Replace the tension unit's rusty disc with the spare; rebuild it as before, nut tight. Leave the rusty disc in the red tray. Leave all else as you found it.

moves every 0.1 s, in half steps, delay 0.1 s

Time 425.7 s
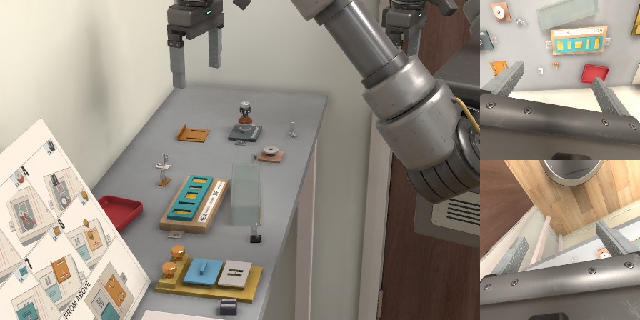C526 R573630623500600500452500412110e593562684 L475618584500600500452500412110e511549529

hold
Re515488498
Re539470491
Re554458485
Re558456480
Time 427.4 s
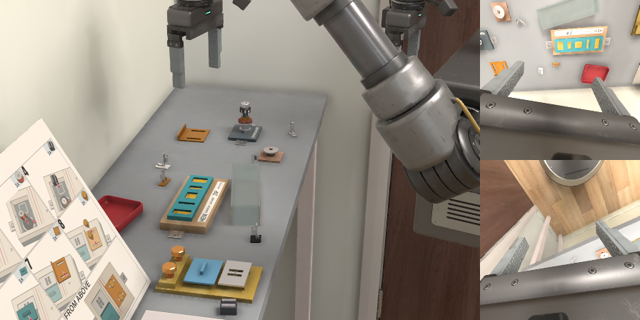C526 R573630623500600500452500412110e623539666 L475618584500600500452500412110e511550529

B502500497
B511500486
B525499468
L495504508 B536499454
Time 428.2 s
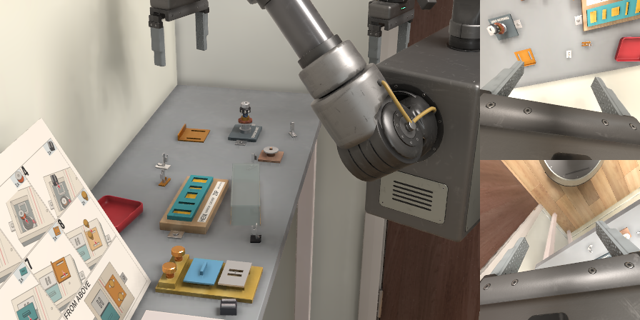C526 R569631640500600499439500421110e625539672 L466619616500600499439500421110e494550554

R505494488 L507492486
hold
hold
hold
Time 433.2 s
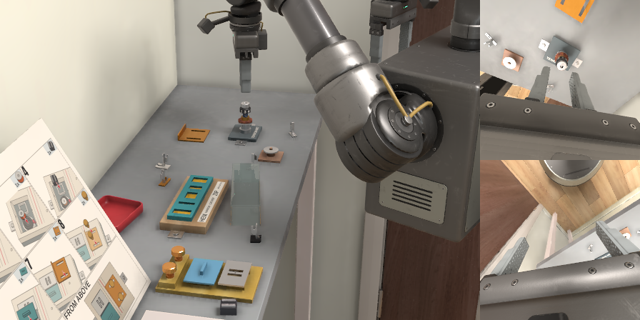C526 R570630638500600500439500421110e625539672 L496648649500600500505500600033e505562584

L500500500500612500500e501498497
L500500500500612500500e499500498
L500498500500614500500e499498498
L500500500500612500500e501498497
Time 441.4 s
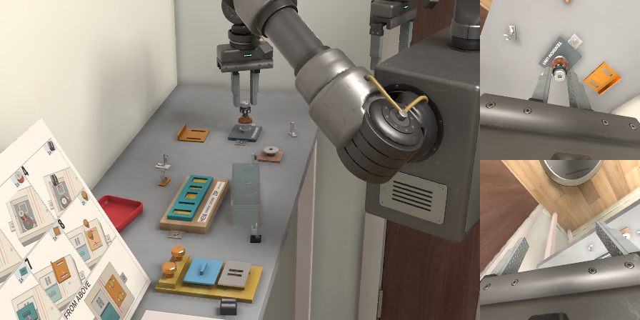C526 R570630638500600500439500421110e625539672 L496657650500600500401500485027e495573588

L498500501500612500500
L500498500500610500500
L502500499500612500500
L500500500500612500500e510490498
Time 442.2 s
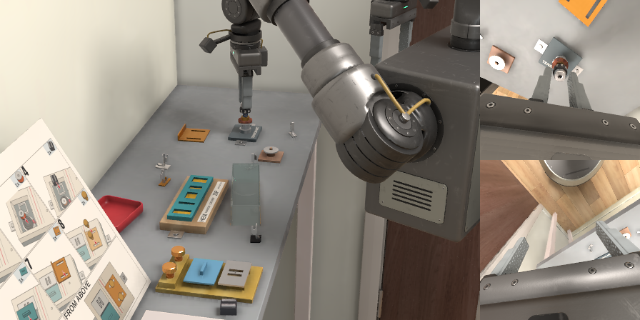C526 R570630638500600500439500421110e625539672 L496657650500600500493500600027e500568587

L500498500500612500500
L499500498500614500500e502496499
L499500498500612500500e497500499
L500500500499612498500e497502497
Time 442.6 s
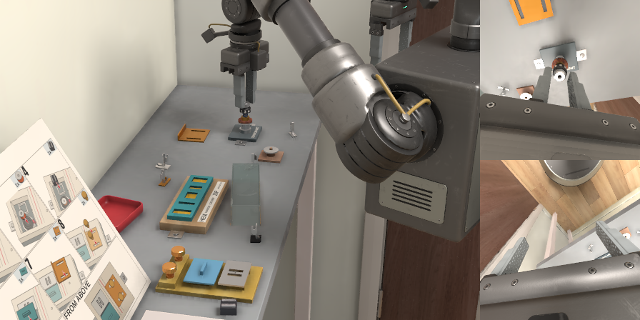C526 R570630638500600500439500421110e625539672 L496657650500600500569501573027e501567587

L500500500500614500500e502500499
L500500500500612500500e502498499
L500500500500612500500e499500498
L500500500500614500500e496502500
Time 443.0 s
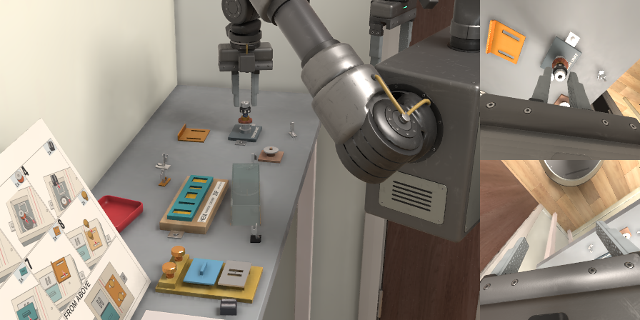C526 R570630638500600500439500421110e625539672 L496657650500600500600500499027e501567587

L500500500500612500500e496502500
L500500500499612498500e502498499
L500500500499614498500e502498499
L500498500500614500500e499500498
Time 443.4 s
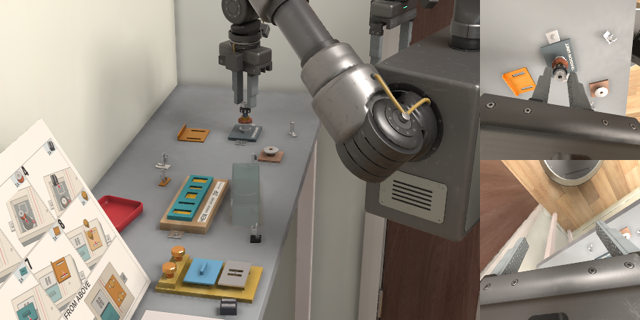C526 R570630638500600500439500421110e625539672 L496657650500600500567500426027e501567587

L500498500500612500500
L500500500500612500500
L502500499500614500500
L502500499500604500500
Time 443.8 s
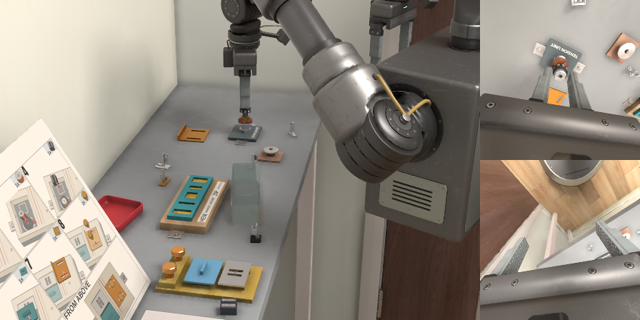C526 R570630638500600500439500421110e625539672 L496657650500600500490500400027e503566587

L500500500500566500500
hold
hold
hold
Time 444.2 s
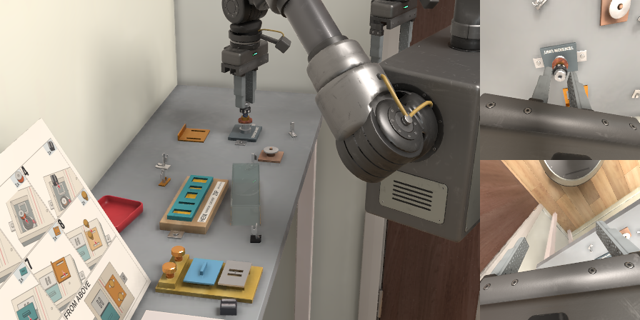C526 R570630638500600500439500421110e625539672 L496657650500600500444500417027e506563587

L500500500500500500473
hold
hold
hold
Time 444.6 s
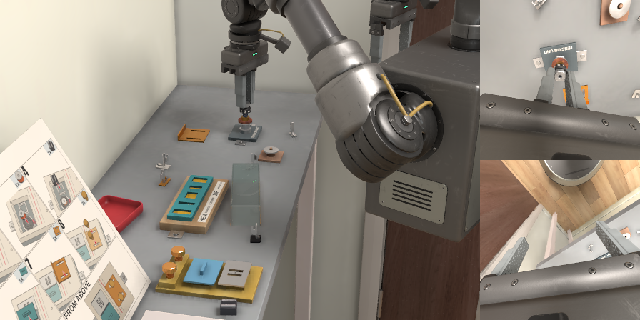C526 R570630638500600500439500421110e625539672 L496657650500600500444500417018e506563587

L502500499500492500500
L502500499500454500500
L502500499500412500500
L502500499500392500500
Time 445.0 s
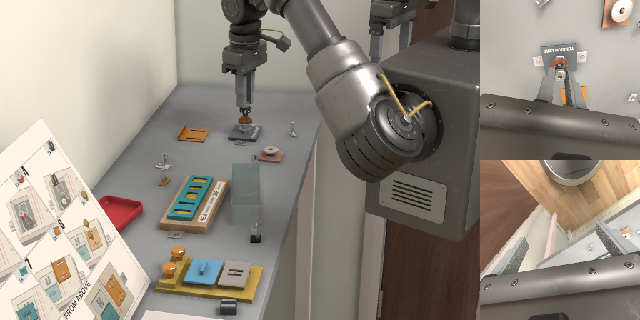C526 R570630638500600500439500421110e625539672 L496657650500600500463500407018e504565587

L502500499500388500500
L502500499500386500500
L502500499500386500500
L502500499500386500500
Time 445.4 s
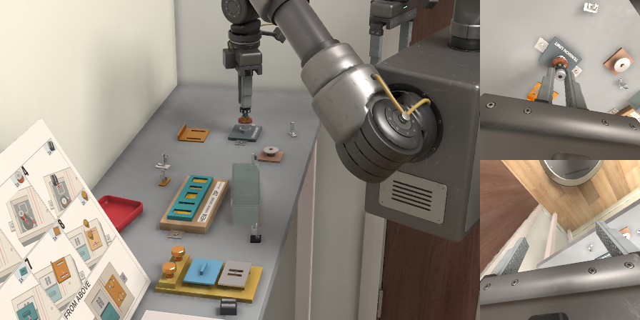C526 R570630638500600500439500421110e625539672 L496657650500600500543500410018e499569587

L500500500500386500500
L500500500500388500500
L500498500500388500500
L500498500500388500500
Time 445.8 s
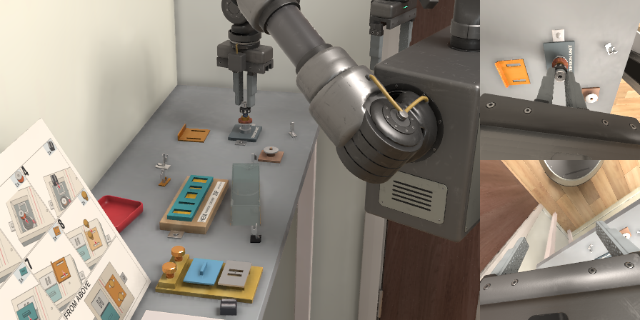C526 R570630638500600500439500421110e625539672 L496657650500600500592500461018e496573588

L500498500500388500500e492510501
L500498500500386500500e502498499
L500498500500388500500e502498499
L500498500500388500500e500500500
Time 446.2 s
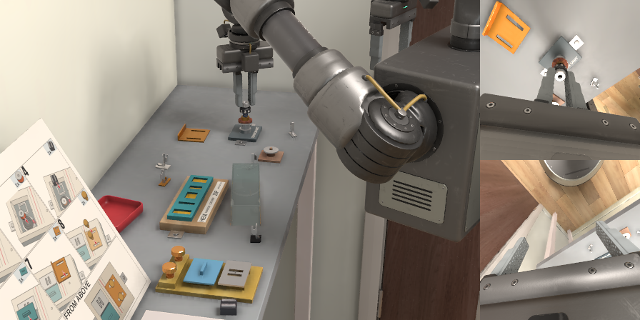C526 R570630638500600500439500421110e625539672 L496657650500600500586500551018e493576588

L500498500500388500500e503496501
L500498500500386500500
L500498500498386501500e501502502
L500498500498388501500e506494500
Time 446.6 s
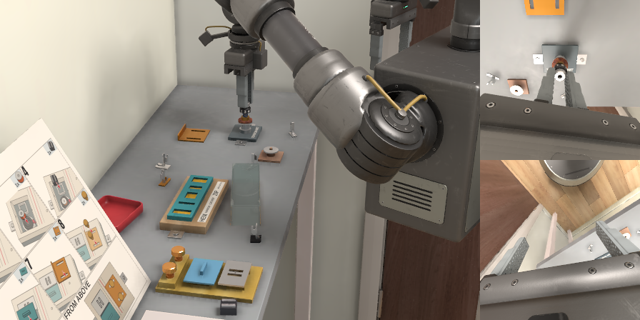C526 R570630638500600500439500421110e625539672 L496657650500600500531500595018e493576588

L499498498498390501500e506492500
L499498498498388501500e503500501
L499498498498386501500e503500501
L499498498498386501500e505498502
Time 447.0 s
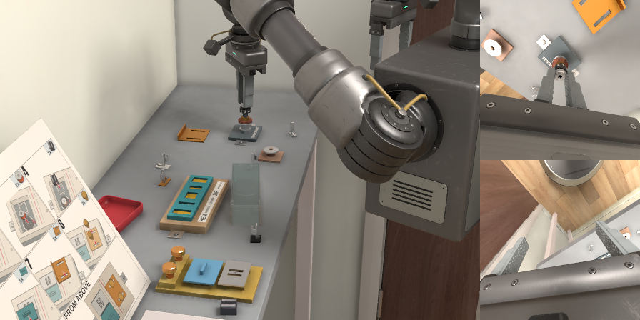C526 R570630638500600500439500421110e625539672 L496657650500600500452500588018e493576588

L499498498498386501500e503500503
L499498498499388498500e503498501
L499498498499386498500e503498501
L499498498499388498500e501502502
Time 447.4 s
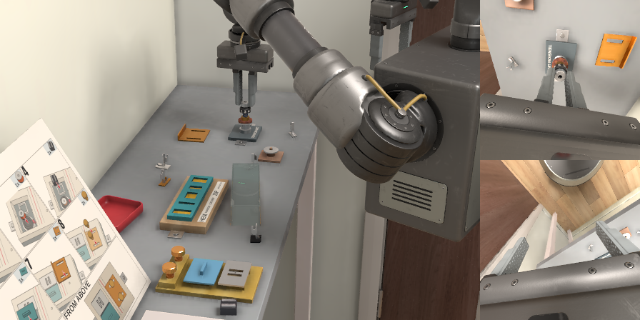C526 R570630638500600500439500421110e625539672 L496657650500600500403500524018e493575588

L499498498499388498500e499504503
L501498497499386498500e496506502
L501498497499394498500
L501498497499434498500
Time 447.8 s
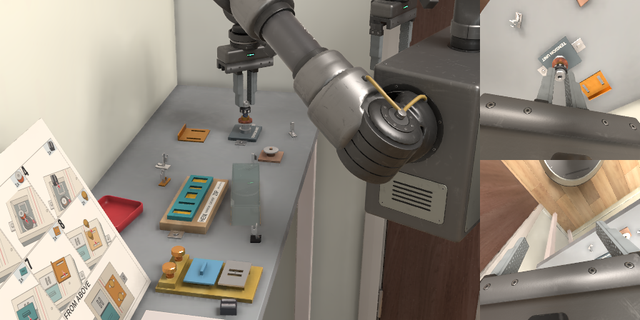C526 R570630638500600500439500421110e625539672 L496657650500600500417500444018e493576588

hold
hold
L502498499500500500500
hold
hold
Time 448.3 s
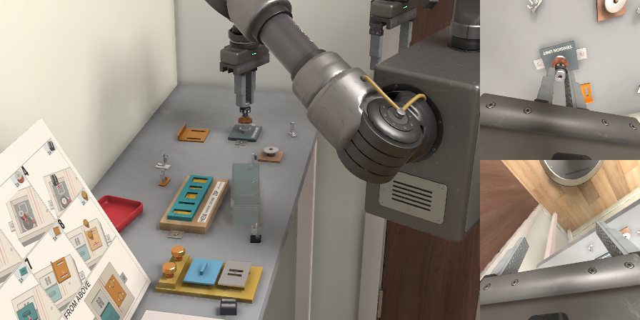C526 R570630638500600500439500421110e625539672 L496657650500600500437500422018e492578589

L501498497500500500510
L501498497500500500509
hold
hold
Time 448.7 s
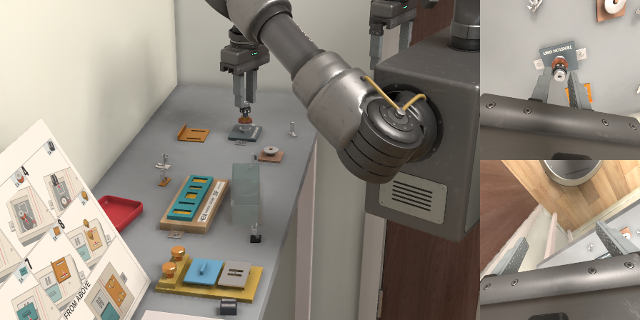C526 R570630638500600500439500421110e625539672 L496657650500600500437500422027e492578588

L500500500500508500500
L498500501500546500500
L500500500500588500500e512480497
L502500499499608498500
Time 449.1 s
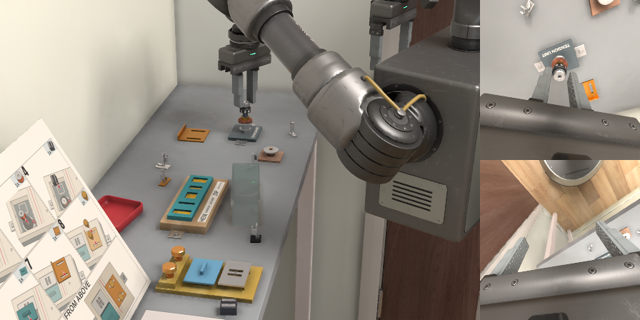C526 R570630638500600500439500421110e625539672 L496657650500600500421500438027e492577588

L502500499500612500500
L500500500500612500500e519474494
L500500500500614500500
L500498500500612500500
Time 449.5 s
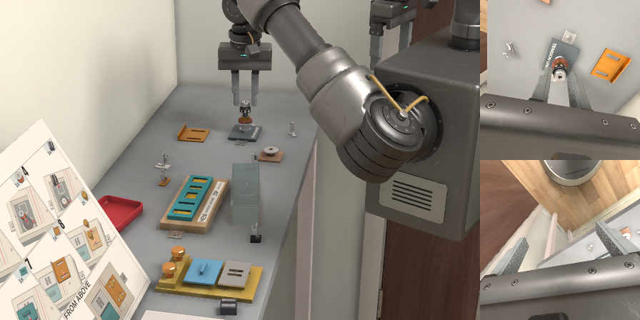C526 R570630638500600500439500421110e625539672 L496657650500600500401500516027e496572587

L500498500500612500500
L500500500500612500500
L500500500500612500500
L500500500500612500500e504496498
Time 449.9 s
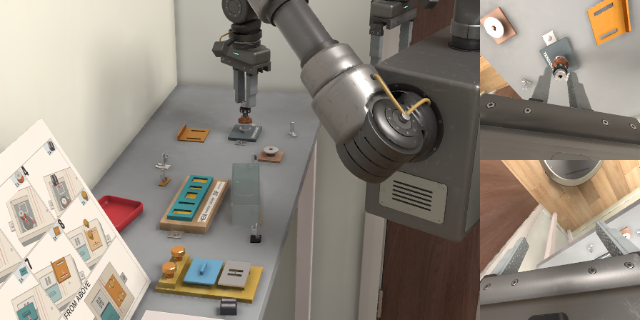C526 R570630638500600500439500421110e625539672 L496657650500600500445500584027e500568587

L500500500500610500500e495504498
L499500498499610498500e496502500
L499500498500614500500e502498499
L500500500500612500500e502498499
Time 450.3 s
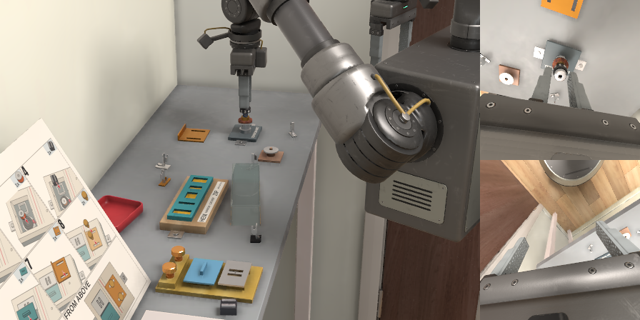C526 R570630638500600500439500421110e625539672 L496657650500600500524500597027e500567587

L500500500500612500500e500500500
L500498500500612500500e499500498
L500500500500612500500e497502499
L500500500500612500500e499500498
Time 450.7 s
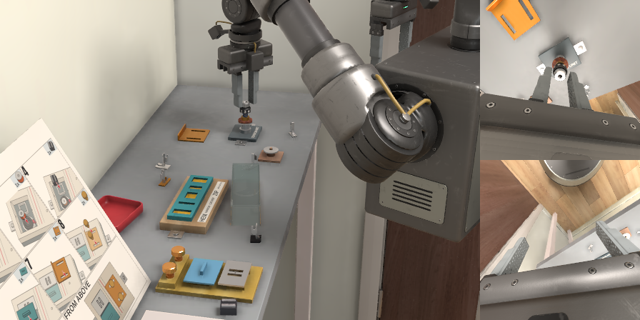C526 R570630638500600500439500421110e625539672 L496657650500600500588500548027e501567587

L500500500500612500500e500498500
L500500500500614500500e500500500
L500498500499614498500e500500500
L500500500499614498500e502500499
